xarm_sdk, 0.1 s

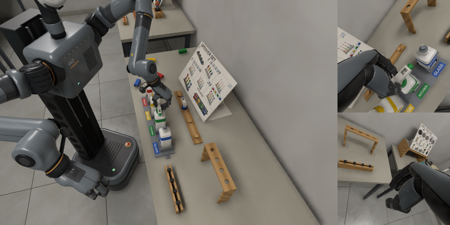R 470 -469 1084, 0 0 -100, 100 0 0, 28, tips 16 24 123, 26 69 124, 6 69 124, -13 40 66. L 496 12 967, -25 -5 -97, -93 -24 26, 14, tips 18 -30 123, 25 -62 125, 6 -59 124, -13 -40 65. Base. Camera 763 -617 1720, -21 61 -76, 94 33 0
right.set_servo_cartesian([470.3, -468.8, 1084.0, 180.0, 0.0, 89.8])
right.set_gripper_position(249)
right.move_thumb(16.3, 24.4, 123.3)
right.move_index(25.5, 69.0, 124.3)
right.move_middle(5.6, 69.2, 124.1)
right.move_ring(-13.1, 40.2, 66.4)
left.set_servo_cartesian([495.9, 12.5, 966.6, 165.1, 0.9, -75.6])
left.set_gripper_position(126)
left.move_thumb(17.6, -29.8, 123.4)
left.move_index(24.9, -62.2, 124.5)
left.move_middle(5.6, -58.8, 124.1)
left.move_ring(-13.2, -40.4, 65.0)
base.move(0.0, 0.0, 0.0)

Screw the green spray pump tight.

right.set_servo_cartesian([470.1, -469.5, 1084.2, 180.0, 0.0, 89.7])
right.move_thumb(16.5, 24.5, 123.3)
right.move_index(25.1, 69.2, 124.2)
right.move_middle(5.6, 69.1, 124.0)
right.move_ring(-13.2, 40.2, 66.2)
left.set_servo_cartesian([494.9, 11.1, 966.4, 165.0, 0.3, -100.0])
left.set_gripper_position(3)
left.move_thumb(20.4, -57.8, 112.6)
left.move_index(23.9, -47.4, 119.6)
left.move_middle(5.6, -45.4, 117.9)
left.move_ring(-13.2, -40.4, 62.1)
